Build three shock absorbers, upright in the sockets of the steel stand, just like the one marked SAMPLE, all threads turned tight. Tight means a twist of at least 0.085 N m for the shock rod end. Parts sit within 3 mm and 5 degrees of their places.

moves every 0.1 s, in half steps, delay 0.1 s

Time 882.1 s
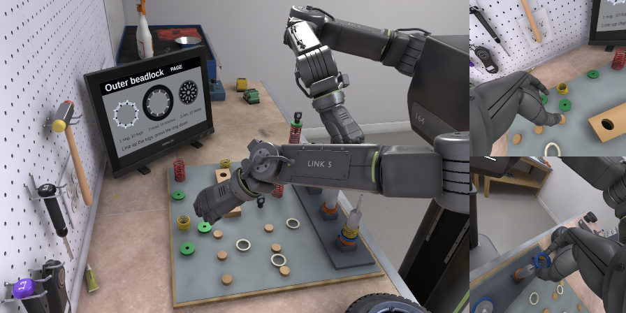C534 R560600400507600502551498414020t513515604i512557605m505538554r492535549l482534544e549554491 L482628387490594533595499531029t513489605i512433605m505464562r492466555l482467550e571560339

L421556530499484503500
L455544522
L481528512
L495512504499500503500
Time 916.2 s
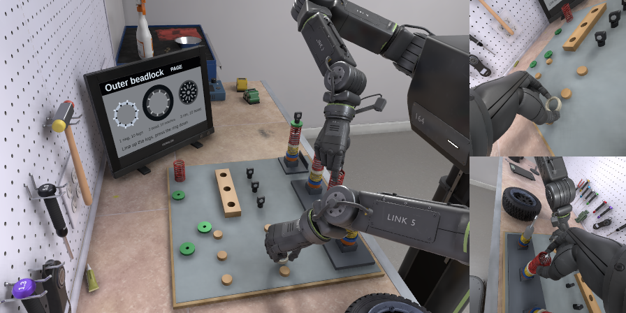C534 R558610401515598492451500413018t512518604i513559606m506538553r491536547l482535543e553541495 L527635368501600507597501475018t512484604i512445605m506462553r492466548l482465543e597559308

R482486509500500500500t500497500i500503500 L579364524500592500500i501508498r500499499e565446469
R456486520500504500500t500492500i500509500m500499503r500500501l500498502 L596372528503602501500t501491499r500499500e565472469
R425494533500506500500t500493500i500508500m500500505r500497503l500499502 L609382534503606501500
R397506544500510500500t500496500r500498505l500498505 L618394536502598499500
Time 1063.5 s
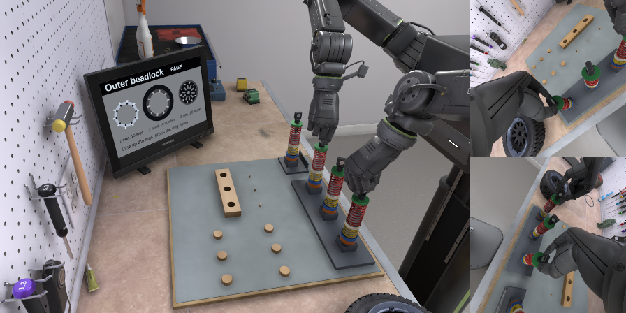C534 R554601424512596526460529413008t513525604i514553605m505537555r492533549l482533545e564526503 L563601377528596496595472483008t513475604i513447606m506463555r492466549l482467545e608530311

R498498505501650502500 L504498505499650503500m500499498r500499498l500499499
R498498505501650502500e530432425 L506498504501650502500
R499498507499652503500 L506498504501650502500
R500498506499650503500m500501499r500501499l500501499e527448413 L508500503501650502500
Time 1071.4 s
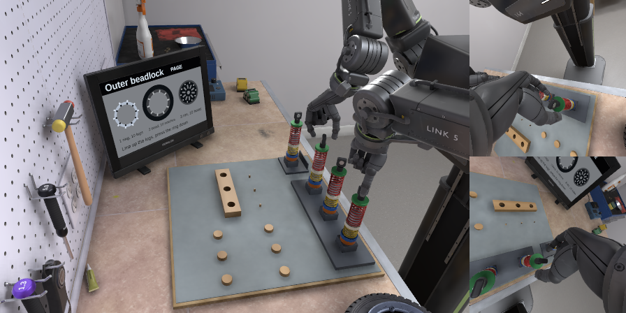C534 R553595426521596484424527560029t512511604i513567605m506537561r492534553l482533548e575507483 L565596377488596476459474413028t513489604i513432605m505464560r492466554l482466548e601542309

R501438551503396507500r500500502e530512626 L529436439509408496500m500499502r500500502l501501502
R505448554504384509500l500500501e529530640 L529444428512388497500
R507458555502378510500e518560650 L529452422513378499500
R508464557502374510500e511590655 L528456420513376501500
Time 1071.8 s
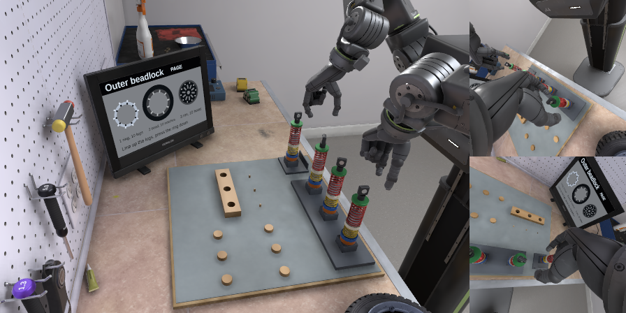C534 R553587434523597497404523514029t512511604i513567605m505537562r492534555l482533550e579511505 L569587368500598479505479402028t513489604i513432605m505463562r492466556l482467550e621545300

R510468561499374509500e517608653 L530456414512378502500
R509470565497376510500e531614641 L532458409510386504500
R512470573495378509500e543618627 L533468416506414504500
R514472578494386507500e548616608 L528480430503448503500
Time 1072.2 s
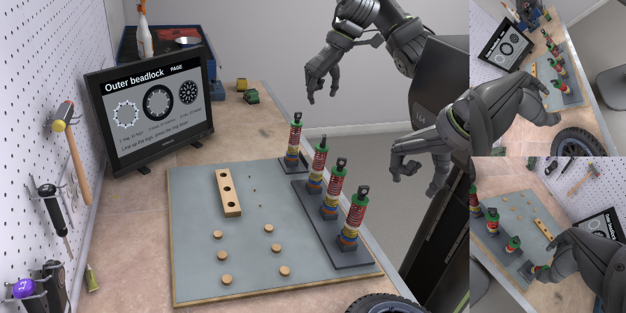C534 R554582444515598510417518447029t512511604i513567605m505537562r492534555l482533550e583529529 L574581354510599490565486426029t513489604i513432605m505463562r492466556l482467550e641555295

R513480575495414504500 L519492456500476500500
R511492565497446503500
R507498543500474500500
R505500524
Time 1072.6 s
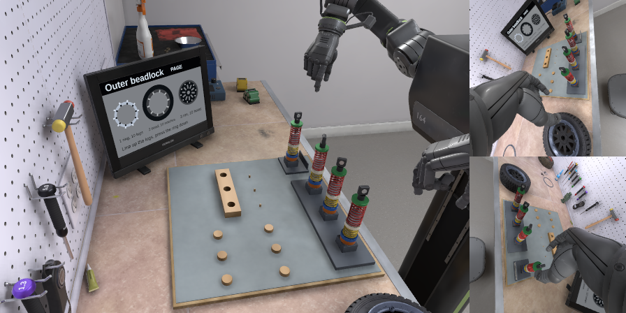C534 R556579455507599512449514415029t512511604i513567605m505537562r492534555l482533550e590543540 L577579347510599493577487437029t513489604i513432605m505463562r492466556l482467550e645560294

hold
hold
hold
L503498501
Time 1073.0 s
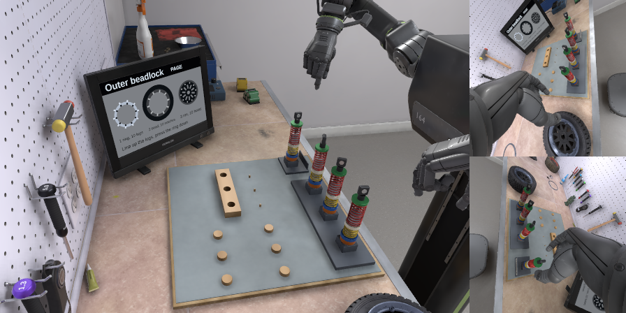C534 R556579457507599513451515414029t512511604i513567605m505537562r492534555l482533550e591544541 L577579347511599492577487437029t513489604i513432605m505463562r492466556l482467550e645559294

hold
hold
hold
hold
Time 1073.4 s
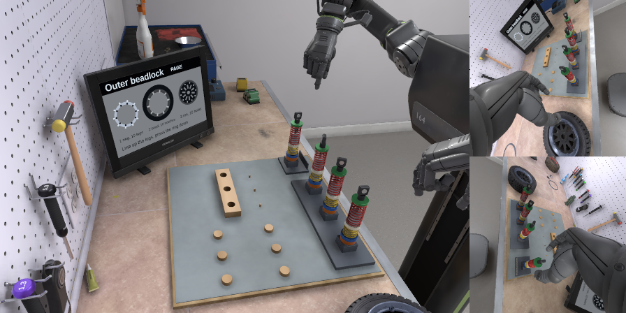C534 R556579457507599513451515414029t512511604i513567605m505537562r492534555l482533550e591543541 L577579347511599492577487437029t513489604i513432605m505463562r492466556l482467550e645559294

hold
hold
hold
hold
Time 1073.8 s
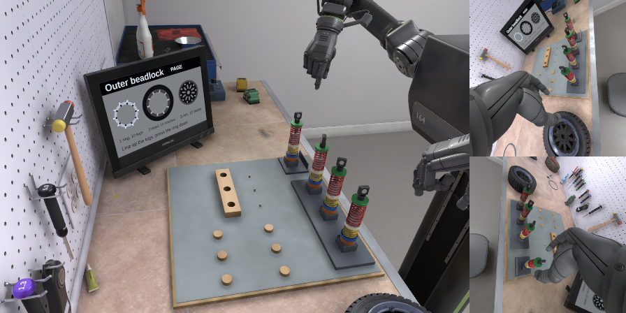C534 R556579457507599513451515414029t512511604i513567605m505537562r492534555l482533550e591543541 L577579347511599492577487437029t513489604i513432605m505463562r492466556l482467550e645559294

done
